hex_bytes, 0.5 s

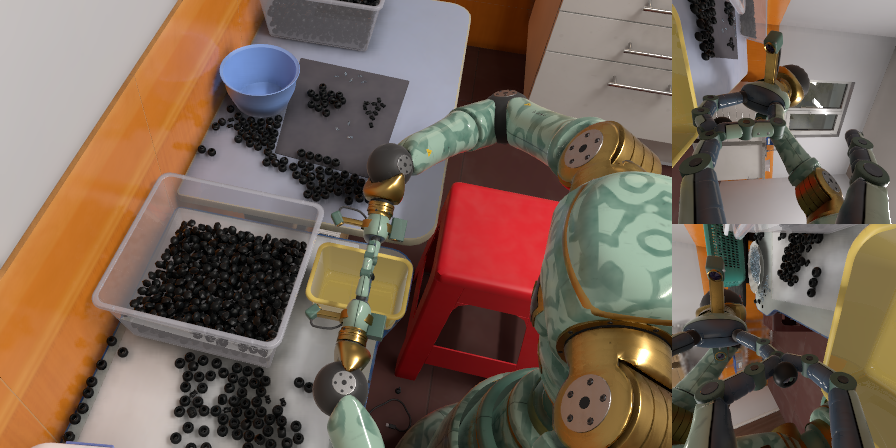R 63 764 490, -21 45 -87, -4 88 47, 0, tips 0 -7 89, 0 3 92. L 66 717 486, 23 -12 97, -4 -99 -12, 82, tips 0 50 96, 0 -43 98. Camera 1604, 2 79 61, 100 -3 0

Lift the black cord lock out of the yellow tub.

8037FF8028F2809888FFF8006FD93B8009159F38008008008008008000008008008008007EB7FC
